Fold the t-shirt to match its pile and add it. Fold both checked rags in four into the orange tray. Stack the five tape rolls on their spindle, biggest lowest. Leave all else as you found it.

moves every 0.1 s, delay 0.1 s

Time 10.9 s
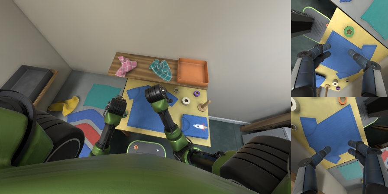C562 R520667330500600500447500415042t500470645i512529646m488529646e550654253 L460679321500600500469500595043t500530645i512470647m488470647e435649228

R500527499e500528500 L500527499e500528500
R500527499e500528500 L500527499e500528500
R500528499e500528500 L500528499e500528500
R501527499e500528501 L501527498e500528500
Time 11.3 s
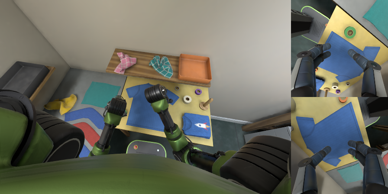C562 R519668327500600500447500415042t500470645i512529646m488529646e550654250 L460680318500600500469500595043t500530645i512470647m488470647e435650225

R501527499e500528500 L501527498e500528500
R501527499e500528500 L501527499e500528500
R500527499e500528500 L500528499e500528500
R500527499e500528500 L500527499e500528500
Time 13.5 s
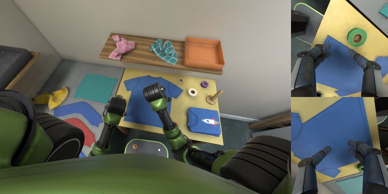C563 R514664331500600501450501414042t500470645i512529646m488529646e547652252 L460675318500600500471500596043t500530645i512470647m488470647e433647226

R471514520503490499500 L503505497500503500500
R468516521503489499500 L503505497500503500500
R467516522503489500500 L504506497500504500500
R466516522503489500500 L503506497500504500500
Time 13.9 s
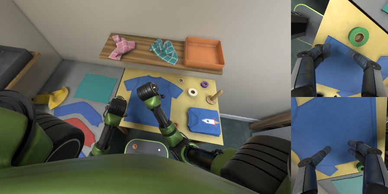C563 R506669337501600504459504409042t500470645i512529646m488529646e543651256 L460677318500600500474500597043t500530645i512470647m488470647e432647225

R467516523503488500500 L503506497500504500500
R467516524503488500500 L503505497500504500500
R467516524503487500500 L503505496500504500500
R467516524504487500500 L503506496500504500500
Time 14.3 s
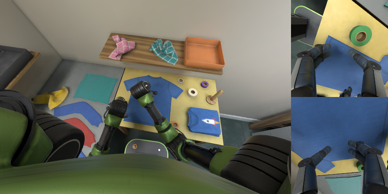C563 R495674345502600506471506404042t500470645i512529646m488529646e539649261 L461679317500600500479500598043t500530645i512470647m488470647e431646224

R468515524504486500500 L503506496501504500500
R469515524504486500500 L503506497501504500500
R469514525504485500500 L503506497500504500500
R470514526504485499500 L503507497500504499500
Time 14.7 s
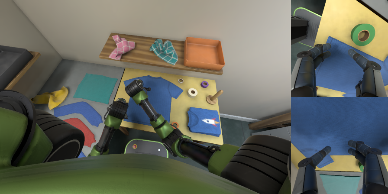C563 R483680355501599511489511401042t500470645i512529646m488529646e534647265 L462681316500600500484500599043t500530645i512470647m488470647e430646223

R470513527504484500500 L503507496500505500500
R471512529503486500500 L502507496500504500500
R472511530501488500500 L502507496500504500500
R473510531499489500500 L501508496500503500500
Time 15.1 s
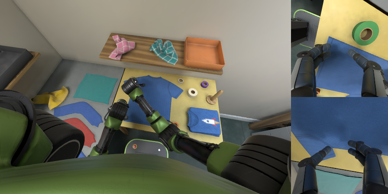C563 R474684364500599513504513401042t500470645i512529646m488529646e529643272 L463684315500600500488500599043t500530645i512470647m488470647e429645221

R473510532498490500500 L501508497500503500500
R474510533498490500500 L501508497500503500500
R474509533498489501500 L502508497500504500500
R476509533498488500500 L502509496501504500500
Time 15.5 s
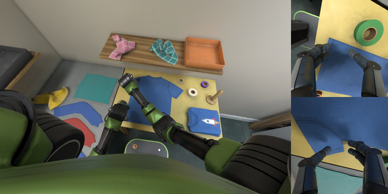C563 R466687374500600510514510402042t500470645i512529646m488529646e522636282 L463686314500600500491500600043t500530645i512470647m488470647e429644220

R478509532497487500500 L502510496500504500500
R481510528496488500500 L501512497
R485510523494490500500 L501513498500502499500
R490508515494493499500 L501512499
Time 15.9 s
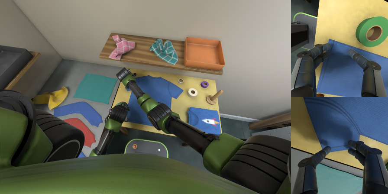C563 R459691383499600505528505404042t500470645i512529646m488529646e515625294 L463690314500600500495500600043t500530645i512470647m488470647e428644218

R495505509495496499500 L501510499
hold
R500500501499499500500
hold
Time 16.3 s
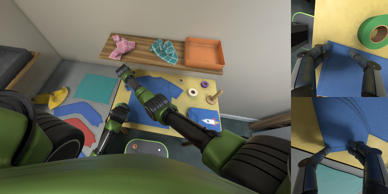C563 R459696385500600500532500405042t500470645i512529646m488529646e514621299 L465696313501600500495500600043t500530645i512470647m488470647e431647216

hold
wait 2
R501500499 L500501499
R501501498
R501503498 L500502499
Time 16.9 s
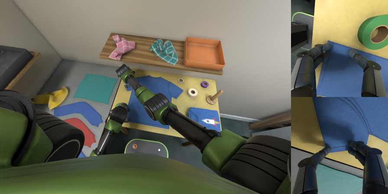C563 R459697385500600500532500405042t500470645i512529646m488529646e514621300 L465697313501600500495500600043t500530645i512470647m488470647e431647216

R501504499 L501502499
R501504499 L501502499
R501504499 L501502499
hold
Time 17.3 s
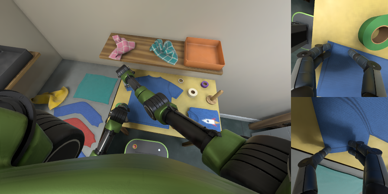C563 R458694386500600500531500405042t500470645i512529646m488529646e512617301 L463693314501600500496500600042t500530645i512471646m488471646e428643218

hold
R501503499
Rt500502501i500498501m500498501 L501502500
R501502498t500506499i500496500m500496500 Lt500494499i500504500m500504500
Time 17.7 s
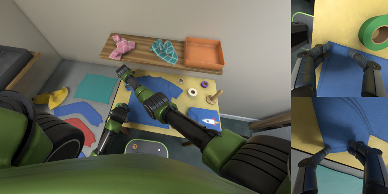C563 R458694386500600500531500405042t500470645i512530646m488530646e511616301 L463693314501600500496500600042t500530645i512471646m488471646e428643218

Rt500513496i500490498m500490498 L500502501t500487497i500510498m500510498
R501503498t500521492i500483495m500483495 Lt500480493i500516496m500516496
Rt500520492i500482495m500483495 L500501502t500478492i500518495m500518495
R501502499t500514496i500487497 Li500514497m500514497
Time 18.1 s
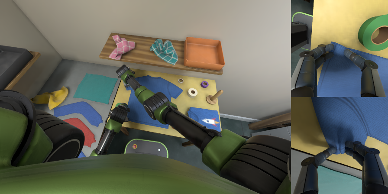C563 R458694386500600500531500405010t500489639i512516643m488516643e512616301 L463694314501600500496500600011t500512640i512484643m488484643e429644218

Rt500505500i500494500m500494500 L501500501t500493499i500508499m500508499
R501500498t500499503i500499501m500499502 Lt500501503i500502501m500502501
R501501498t500497504i500500502m500500503 L501501500t500504504i500499502m500499502
R501503499t500496503i500502502m500501502 L501501501t500506504i500496502m500496502
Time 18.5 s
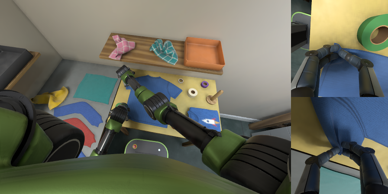C563 R458694386500600500531500405003t500491641i512512643m488512643e512617300 L463694314501600500496500600000t500508640i512490643m488490643e429644218

R501503499t500496503m500502502 L501502501t500508504i500494503m500494503
Ri500502502 L500502501t500510504i500493503m500493503
Rt500498501 L500502501t500507503
Rt500501500i500500501m500500501 L500503501t500502501i500498501m500498501
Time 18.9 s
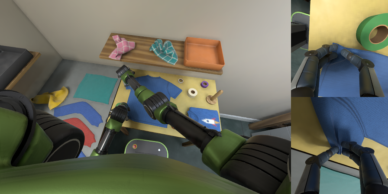C563 R458694386500600501531501405006t500489643i512512645m488512644e511616301 L463694316501600500496500600009t500513643i512487645m488487645e429644219

R501503498t500502499i500498500m500498500 L500503501t500496499i500502500m500502500
Rt500507498i500494499m500495499 Lt500489496i500508498m500508498
Rt500511495i500491497m500491497 L500502501t500483492i500514495m500513495
Rt500515493i500488496m500488496 Lt500485492i500513495m500513495
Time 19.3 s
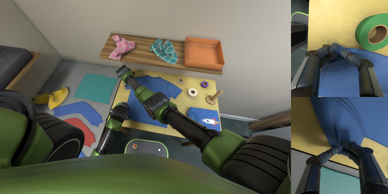C563 R458694386500600500531500405000t500492642i512509644m488510644e511616301 L463694316501600500496500600000t500505640i512492643m488493643e430644219

Rt500514493i500489496m500488496 L501501501t500489495i500510496m500510496
Rt500514493i500489496 Li500509497
Rt500514493m500489496 L501501501
Ri500489496 Lt500491496m500508497
Rm500489496 L500502501i500509496m500509497
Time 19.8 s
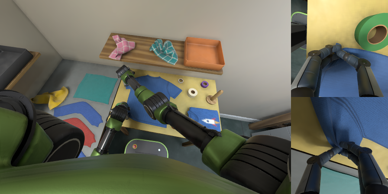C563 R458694386500600500531500405000t500493642i512508644m488508644e512616301 L463694316501600500496500600000t500501639i512495643m488495642e430645220

Ri500488495
R501503499 Lt500491495
Rt500515492m500488495 Lt500490495m500509496
L500501500
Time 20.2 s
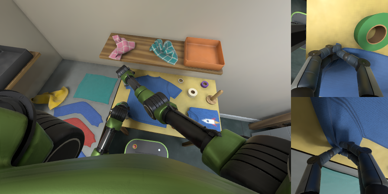C563 R457694386500600500531500405000t500493642i512508644m488508644e511616301 L463694317501600500496500600000t500501640i512495643m488496643e430645220

hold
Li500510496
Lm500510496
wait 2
R502502499 L501501500t500490495
R502501498501500500500 L501499500
R503498498503501501500 L502497500500501501500
R504496498504501501500 L502495499t500489494i500511495
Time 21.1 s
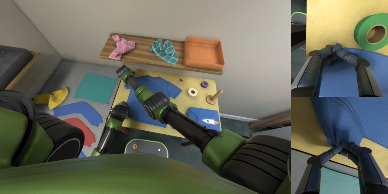C563 R458694386500600501531501405000t500493642i512507644m488508644e512618300 L463694317501600500496500600000t500501640i512496643m488496643e430645220

R504493498506501502500 L503492499m500511495
R505490498507502502500 L503490498
R504489497507502502500 L503489498
R504489498506502502500 L503490499
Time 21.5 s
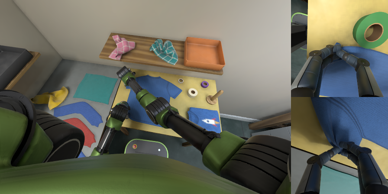C563 R460696385498600508530508405000t500493642i512507644m488508644e517628294 L465695315500600500495500600000t500500640i512496643m488497643e432649219

R503492498505501502500 L503492500
R503494499 L502495500500500501500
L501497499
R501498499501500500500
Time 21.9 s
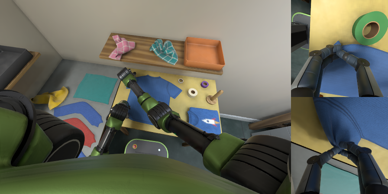C563 R459690385496599512528513405000t500493642i512507644m488508644e517627292 L464690317500600500496500600000t500500640i512496643m488497643e430645221

hold
hold
hold
R502497499501501501500 L502499499
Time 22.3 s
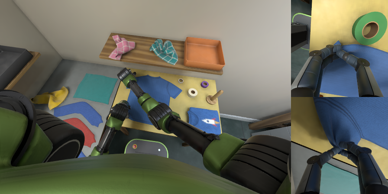C563 R459690385496599513528513405000t500493642i512507644m488508644e517628292 L464689316499600500496500600000t500500640i512496643m488497643e430645221

R504495498502501501500 L502498499
R506492498503502502500 L503497499500501501500
R509488497505502503500 L504496498
R511486497506503504500 L505495498500502501500t500507505i500497503m500497503
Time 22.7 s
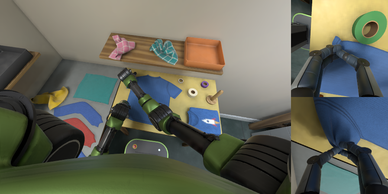C563 R462692384495599516527516405000t500493642i512507644m488508644e521634289 L466693316499600500496500600000t500500640i512496643m488497643e432649221

R509488497 Lt500506505i500499503m500499503
R506492498 L502497498t500505505
Lt500501501i500501500m500501500
Lt500490495i500509496m500509496
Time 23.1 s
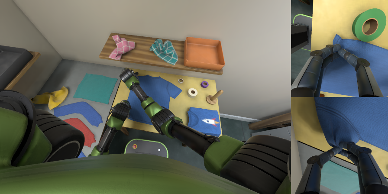C563 R463685385493598520524521405000t500493642i512507644m488507644e521633287 L466688316498600500498500600000t500506645i512495646m488495647e429645222

Lt500481489i500516492m500516492
Lt500481489i500516492m500516492
Lt500489494i500510495m500510495
Lt500494498i500505498m500505498
L501499500t500498499i500502499m500502499
L501500500500499500500t500503500i500498500m500498500
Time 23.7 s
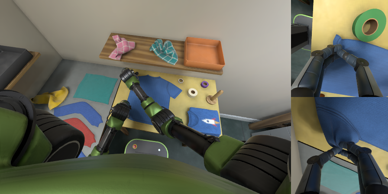C563 R463685385493598520524521405000t500493642i512507644m488507644e521633287 L466688316498600500498500600000t500502643i512497645m488497646e429645222

L501500501t500514502i500488501m500488501
L501500501500498500500t500507502i500494501m500494501
Lt500513502i500487501m500487501
L501500501500498499500t500504501i500495501m500495501
